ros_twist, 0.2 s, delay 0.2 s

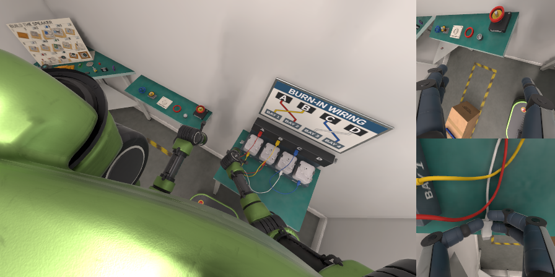R 433 40 12, 7 -1 -100, -100 3 -7, 7, tips 0 -11 127, 12 11 130, -12 15 130. L 417 291 181, 37 51 -77, 19 -86 -48, 126, tips 0 75 145, 12 -74 147, -12 -74 147. Base. Camera 87 29 998, 38 20 -91, 46 -89 0

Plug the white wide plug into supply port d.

right_twist: {linear: {x: -0.127, y: -0.054, z: 0.055}, angular: {x: 0.42, y: -0.28, z: -0.38}}
right_gripper: {position: 0.000}
right_thumb: {thumb_x: 0.000, thumb_y: 0.000, thumb_z: 0.000}
right_index: {index_x: 0.000, index_y: 0.000, index_z: 0.000}
right_middle: {middle_x: 0.000, middle_y: 0.000, middle_z: 0.000}
left_twist: {linear: {x: 0.000, y: 0.000, z: 0.000}, angular: {x: 0.00, y: 0.00, z: 0.00}}
left_gripper: {position: 0.126}
left_thumb: {thumb_x: 0.000, thumb_y: 0.000, thumb_z: 0.000}
left_index: {index_x: 0.000, index_y: 0.000, index_z: 0.000}
left_middle: {middle_x: 0.000, middle_y: 0.000, middle_z: 0.000}
cmd_vel: {linear: {x: 0.000, y: 0.000}, angular: {z: 0.00}}
